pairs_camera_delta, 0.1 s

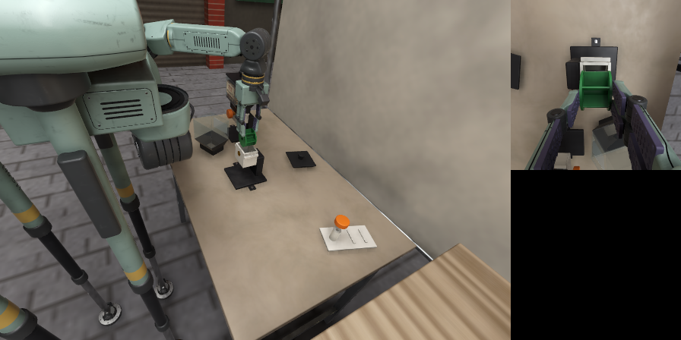R -23 -139 764, -10 76 65, -88 23 -41, 39. Base. Camera 608, 10 -75 -65

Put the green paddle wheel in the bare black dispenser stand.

position x=+1 y=+6 z=+5 rotation rx=+0.1 ry=+0.1 rz=+0.0 grip=-8 | base forward=+0 left=+0 turn_left=+0.0
